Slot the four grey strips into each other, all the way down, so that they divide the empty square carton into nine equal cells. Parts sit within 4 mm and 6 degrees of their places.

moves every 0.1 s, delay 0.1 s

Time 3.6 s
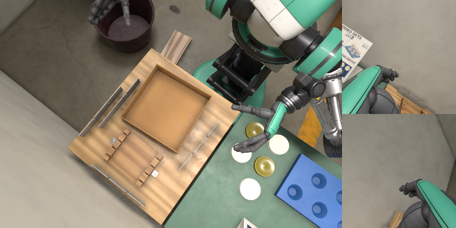C577 R453652361482529406403513523096t515488623i521606624m504606625r487607622l472604602e489692464 L544665286407536500502505600096t515512623i521394624m504394625r487393622l472396602e645706277

hold
B501505502
B504517508
R502499498 B507533515
B509546521
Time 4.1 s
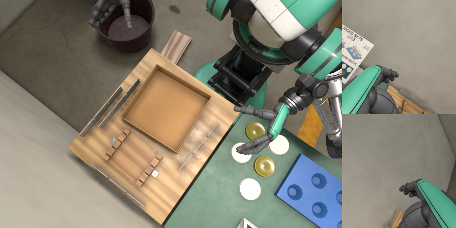C577 R457652354484528405403513520096t515488623i521606624m504606625r487607622l472604602e491692456 L550665281407537497500506600096t515512623i521394624m504394625r487393622l472396602e651706272

B509552524
B509549523
B507539518
L497498505 B505524511
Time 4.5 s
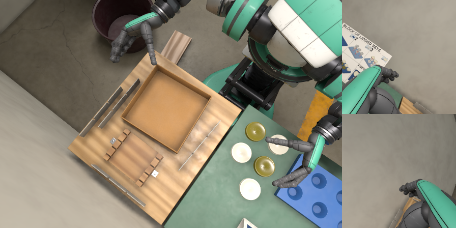C577 R474652327489529405402512515096t515488623i521606624m504606625r487607622l472604602e499692437 L571666260407536493494505600096t515512623i521394624m504394625r487393622l472396602e668706262

hold
hold
hold
hold
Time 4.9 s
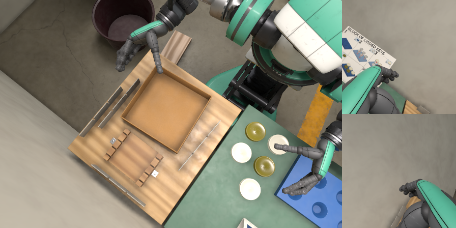C577 R476652324491529405402513514096t515488623i521606624m504606625r487607622l472604602e502692430 L573665258407537491493505600096t515512623i521394624m504394625r487393622l472396602e674706258

hold
hold
hold
hold
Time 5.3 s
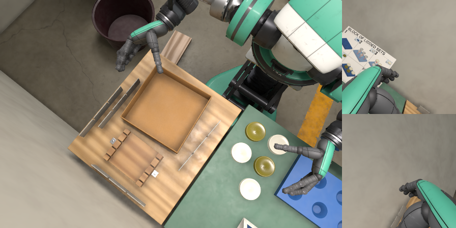C577 R476652324491529405402513513096t515488623i521606624m504606625r487607622l472604602e502692430 L574665258407536491493505600096t515512623i521394624m504394625r487393622l472396602e674706258

hold
hold
hold
hold
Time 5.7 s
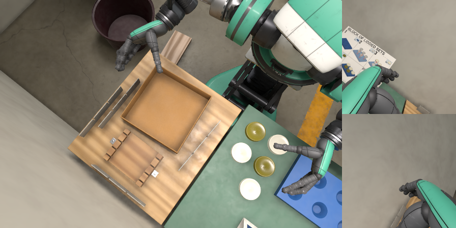C577 R476652324491529405402513513096t515488623i521606624m504606625r487607622l472604602e502692430 L574665258407536491493505600096t515512623i521394624m504394625r487393622l472396602e674706258

Li501500500m501500500r500516501l500505502
Li502500500r500543492l502529507
Lm502500500r502562465l506558491
Li502500500r503549448l507559463
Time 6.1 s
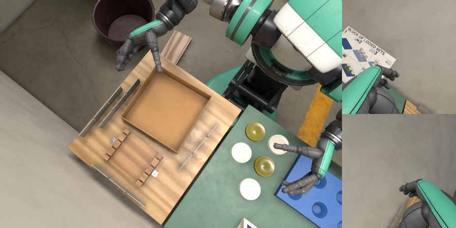C577 R476652324491529405402513513096t515488623i521606624m504606625r487607622l472604602e502692430 L574665258407536491493505600096t515512623i522395624m505394625r487424619l473414608e674706258

Ll505534455
Lr501504479l501507468
Ll500499487
Lr500499495l500500494
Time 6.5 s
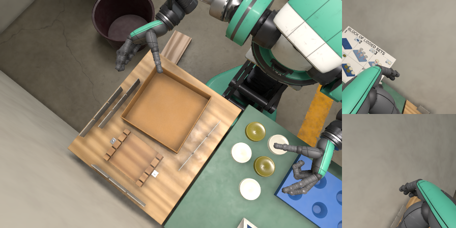C577 R476652324491529405402513513096t515488623i521606624m504606625r487607622l472604602e502692430 L574665258407536491493505600096t515512623i524395624m506394625r490461570l478461564e674706258

hold
Ri501500500m501500500r500484501l500495502 Lr500500498
Ri502500500r500456492l502471507
Rm502500500r502438465l506442491
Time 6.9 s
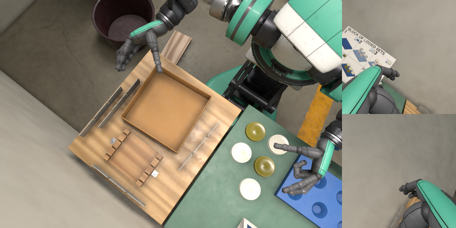C577 R476652324491529405402513513096t515488623i522606624m504606625r487597623l472601604e502692430 L574665258407536491493505600096t515512623i524395624m506394625r490460566l478461559e674706258

Ri502500500r503452448l507441463
Rr503478457l505466455
Rl501493468
Rl500501487
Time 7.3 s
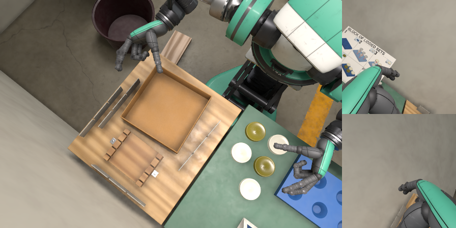C577 R476652324491529405402513513096t515488623i524605624m506606625r490540572l479538568e502692430 L574665258407536491493505600096t515512623i524395624m506394625r490460567l478461559e674706258

R500500500t500501501i500499501m500498500r500500496l500500494 Lt500498501i500501501m500502500
R496504500502501499500t500504501i500497501 Lt500496501i500503501r500500499
R492510499504502498500t500501500m500499500 Lt500499500m500501500
R488515498505502496500t500505501m500499500 Lt500496501m500501500
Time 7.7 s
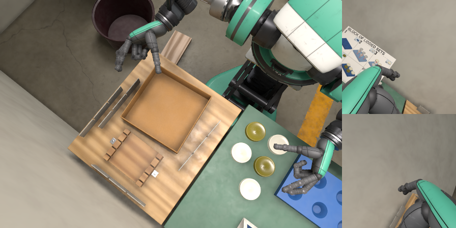C577 R475653324490531405402513515096t515490624i524602626m506605625r491540567l478539560e502691430 L574665258407536491493505600096t515509624i524398626m506395625r490460566l478461559e674706258

R485518498506503495500t500513503i500498501m500495501r500500498l501501499 Lt500488503i500502501m500505501r500499499l501499499
R484519498507503495500t500504501i500500499m500496500r500500499l501500500 Lt500495501i500500499m500504500r500499500l501500500
R484519498508503496500t500503500i500499499m500495500 Lt500497500i500501499m500505500
R484519497507503496500t500500499i500499499m500496500l500500501 Li500501499m500504500r500500501l500500501
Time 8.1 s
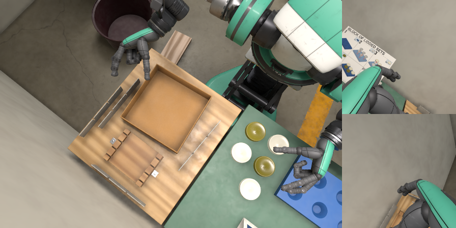C577 R469662323489540409404518520087t515498625i524599626m506601626r491540565l479539559e502688431 L574665258407536491493505600087t515502626i524401626m506399626r490459565l479461559e674706258

R484519497507503495500t500502499i500496500m500496500 Lt500499499i500504500m500504500
R484519498507503495500t500503500i500495500m500496500 Lt500497500i500505500m500505500
R484519498507503496500t500504500i500495500m500496500 Lt500496500i500505500m500504500
R484519497507503496500t500505500i500496500m500496500 Lt500496500i500504500m500505500
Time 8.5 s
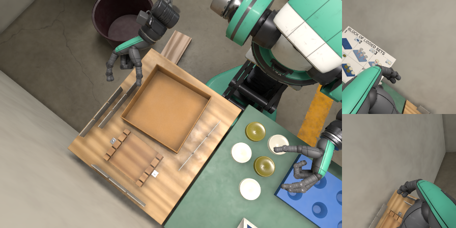C577 R462670322488550414406522526080t515500625i524594626m506596626r491540566l479539560e504678433 L574665258407536491493505600081t515501625i524406626m506405626r490460566l479461560e674706258

R484519497508504495500i500496500m500495500 Li500504500m500505500
R485519497508504495500t500504500i500495500m500495500 Lt500497500i500505500m500505500
R485519497507503496500t500504500m500495500 Lt500497500m500505500
R484519497507503496500t500504500i500496500m500495500 Lt500497500i500504500m500505500
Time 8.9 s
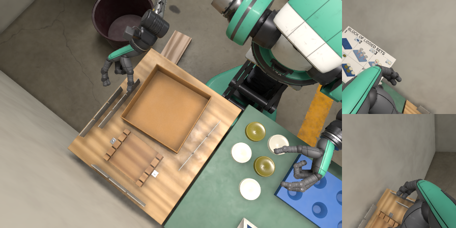C577 R455679321488560421409525533070t515505625i523589625m506590626r491540566l479539560e506667431 L574665258407536491493505600071t515497625i524411625m506411626r490460566l479461560e674706258

R483519498507503495500t500504500i500495500m500495500 Lt500495500i500505500m500505500
R484519497507503495500t500504500m500495500 Lt500497500m500505500
R484519497507503496500t500504500i500495500m500495500 Lt500495500i500505500m500505500
R484519497507503496500t500504500i500495500m500495500 Li500505500m500505500
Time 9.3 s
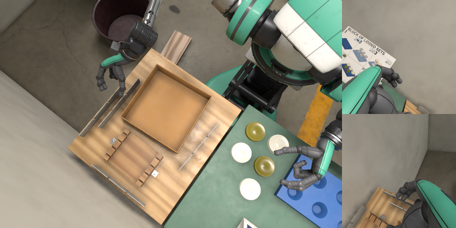C577 R448688320489568428413528540059t515510625i523584625m506584626r491540566l479539560e506659425 L574665258407536491493505600061t515493625i523416625m506417626r490460566l479461560e674706258

R484520497507503495500t500504500i500495500m501495500 Lt500495500i500505500m500505500
R484520497507503495500t500504500i500495500m501495500 Lt500491500i500505500m501505500
R484519497507503496500t500505500i500495500m500494500 Lt500495500i500505500m501505500
R483519498507503496500i500495500m500494500 Lt500496500i500505500m500506500
